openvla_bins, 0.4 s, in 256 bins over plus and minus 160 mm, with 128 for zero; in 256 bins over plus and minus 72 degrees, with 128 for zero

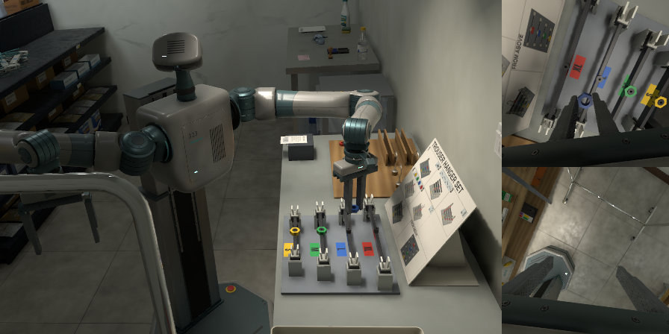R -454 187 1204, 7 88 46, -96 18 -20, 128. L 319 123 1501, 7 88 48, -91 26 -34, 30. Base. Camera 974, -8 -88 -47

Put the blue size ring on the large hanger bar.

128 128 128 128 128 128 255 121 154 104 127 127 128 39 128 128 128
